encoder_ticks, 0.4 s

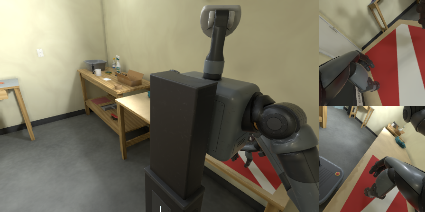R joints -9 40 -34 139 50 -75 -38, 313 -76 846, 0 1 -100, 5 100 1, 45, tips 17 16 123, 26 77 125, 6 77 124, -15 78 121. L joints 52 24 -61 84 77 -58 -36, 531 -89 846, 1 1 -100, 5 100 1, 45, tips 17 -16 124, 26 -77 124, 6 -77 124, -15 -77 121. Torso joints 691. Base. Camera -461 -309 1448, 61 69 -40, 76 -65 2
1945,2504,1665,3628,2617,1199,1617,45,17,16,123,26,77,125,6,77,124,-15,78,121,2638,2322,1351,3005,2923,1387,1634,45,17,-16,124,26,-77,124,6,-77,124,-15,-77,121,691,0,0,2048

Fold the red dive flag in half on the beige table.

1935,2504,1653,3610,2607,1221,1601,45,17,16,123,26,77,125,6,77,125,-15,78,121,2628,2314,1343,2991,2917,1400,1622,45,17,-16,124,26,-77,124,6,-77,124,-15,-77,121,691,0,0,2048
